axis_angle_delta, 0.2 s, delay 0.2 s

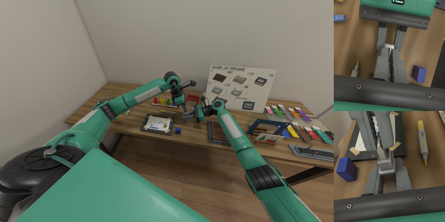R 618 176 55, -35 83 -43, 92 39 -1, 18. L 620 173 122, 17 -40 -90, -92 -38 0, 5. Base. Head 28 44. Camera 128 40 588, 63 34 -70, 47 -88 0

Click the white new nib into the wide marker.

right position: 0.0 0.0 0.1; rotation: 0.84 -0.49 0.23 0.4; gripper: 0.0
left position: 0.0 0.0 0.2; rotation: -0.19 -0.90 0.39 0.2; gripper: 0.0
base: 0.0 0.0 0.0
